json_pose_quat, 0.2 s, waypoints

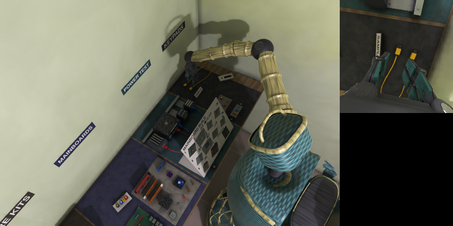R 846 -470 102, -2 1 -100, 100 -4 -2, 45. Base. Camera 88 414 1513, 42 -33 -85, -75 -65 -11
{"arm": {"position": [0.846, -0.470, 0.102], "rotation": [0.008, -0.720, -0.693, 0.003], "gripper": 0.045}, "base": [0.000, 0.000, 0.000]}

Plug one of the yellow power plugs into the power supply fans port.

{"arm": {"position": [0.849, -0.471, 0.079], "rotation": [0.005, -0.722, -0.692, 0.001]}}
